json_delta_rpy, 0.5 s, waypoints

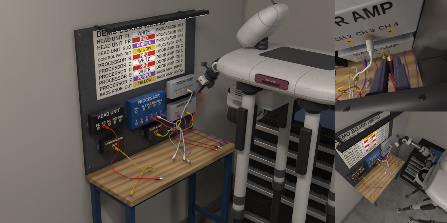R 753 -304 293, 61 1 -79, 1 -100 -1, 11. Camera -781 1483 1117, 65 -66 -38, -71 -71 0

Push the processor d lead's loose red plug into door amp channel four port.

{"arm": {"position": {"x": 23.7, "y": -9.0, "z": 4.4}, "rotation": {"roll": -0.3, "pitch": -0.3, "yaw": 0.0}, "grip": 0.00}}
